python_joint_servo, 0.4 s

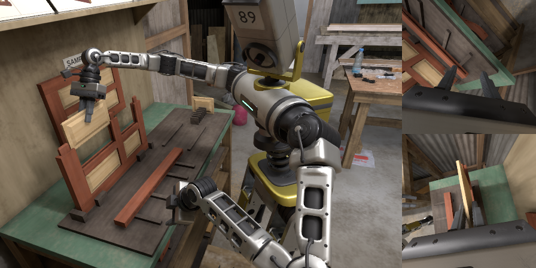R joints 100 40 -83 63 -73 78 -31, 613 -219 1164, 30 43 -85, 81 -58 0, 16. L joints 37 49 -58 128 -132 61 -120, 393 77 941, 38 -51 -77, 24 86 -45, 54. Torso joints 468. Base. Camera 423 644 1548, -21 -83 -51, -96 27 -5
right.servo_j([1.739, 0.700, -1.442, 1.097, -1.280, 1.364, -0.536])
right.gripper.move(0.016)
left.servo_j([0.646, 0.863, -1.005, 2.238, -2.296, 1.070, -2.102])
left.gripper.move(0.054)
torso.move(0.468)
base.move(0.000, 0.000, 0.000)

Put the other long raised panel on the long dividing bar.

right.servo_j([1.645, 0.735, -1.454, 1.162, -1.307, 1.267, -0.541])
right.gripper.move(0.000)
